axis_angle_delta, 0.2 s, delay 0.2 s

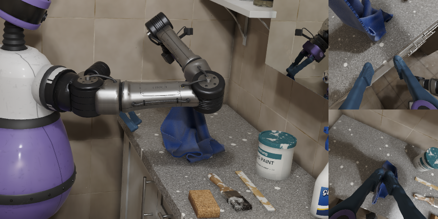R 487 -365 1182, 53 -35 -77, -57 -82 -2, 2. L 363 -230 1003, 21 -61 -76, -95 -32 0, 44. Camera -1140 -1096 1674, 84 42 -33, 47 -88 7

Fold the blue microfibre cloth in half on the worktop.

right position: -1.3 2.1 4.2; rotation: 0.12 -0.93 0.34 2.8; gripper: 0.0
left position: 0.0 0.0 0.0
